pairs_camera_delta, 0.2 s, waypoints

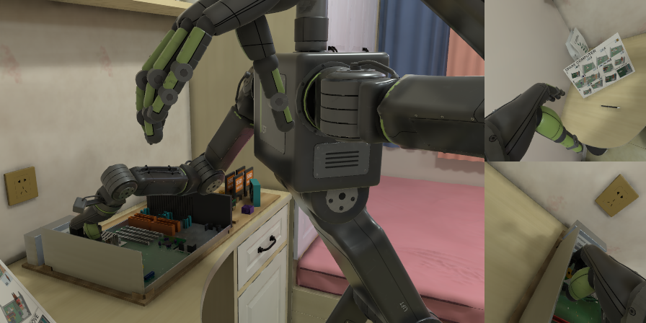R -377 227 1030, 0 97 24, -90 -11 43, 18, tips 15 24 125, 16 71 126, 6 43 74, -10 40 66, -21 39 59. L -18 -35 373, 0 96 26, 97 -7 23, 96, tips 15 12 123, 21 -106 124, 4 -106 125, -13 -107 122, -28 -104 102. Base. Camera 531, -1 -97 -25

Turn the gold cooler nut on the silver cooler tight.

R: position x=+1 y=-6 z=+28 rotation rx=+0.1 ry=+0.1 rz=+0.0 grip=-1 thumb thumb_x=+0 thumb_y=+0 thumb_z=+0 index index_x=+0 index_y=-2 index_z=+0 middle middle_x=+0 middle_y=+0 middle_z=+0 ring ring_x=+0 ring_y=+0 ring_z=+0 little little_x=+0 little_y=+0 little_z=+0 | L: position x=+1 y=-1 z=+1 rotation rx=-0.1 ry=+0.0 rz=+0.0 | base forward=+0 left=+0 turn_left=+0.0
